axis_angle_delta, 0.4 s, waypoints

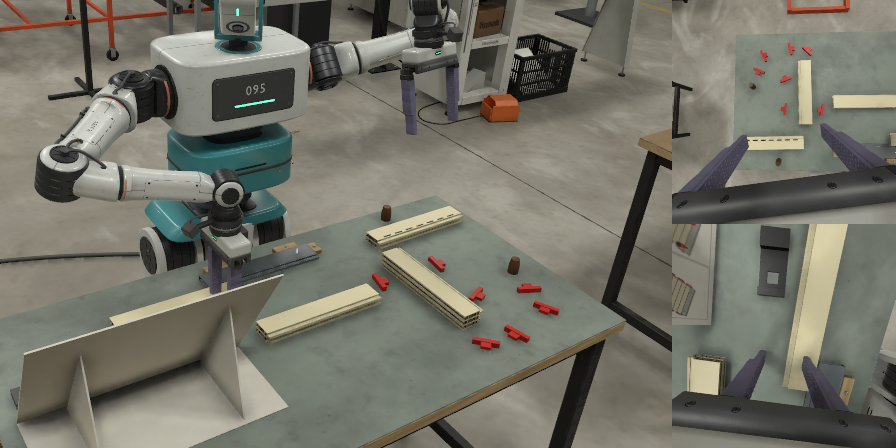R 351 -182 24, -1 0 -100, -100 0 1, 65. L 374 320 339, 24 3 -97, 14 -99 0, 128. Base. Camera 1542 -825 1006, -68 53 -50, 57 82 8

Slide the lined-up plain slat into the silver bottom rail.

right position: 0.1 9.3 -0.3; rotation: 0.65 -0.76 0.03 0.3
left position: 0.1 0.1 0.0; rotation: -0.82 0.56 0.06 0.1
base: 0.0 0.0 0.0
